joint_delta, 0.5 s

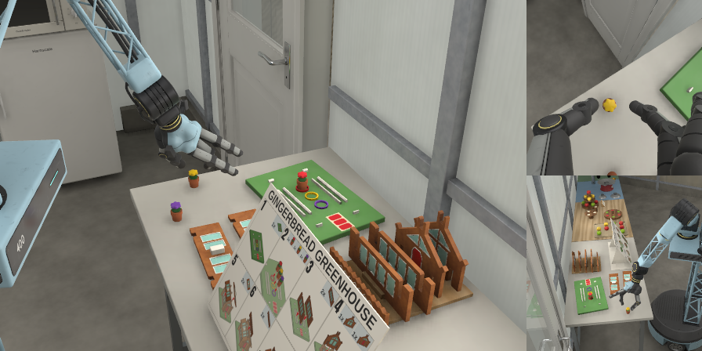R joints -86 51 -32 122 129 27 -40, 396 569 78, 22 41 -88, 95 -30 9, 52, tips 0 -39 176, 30 125 157, 0 37 178, -30 125 157. Torso joints 620. Camera 550 -838 879, 2 86 -52, 100 -4 -2

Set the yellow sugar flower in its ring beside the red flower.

R495507500500509504497499t500500500i500501500m500500500r500499500
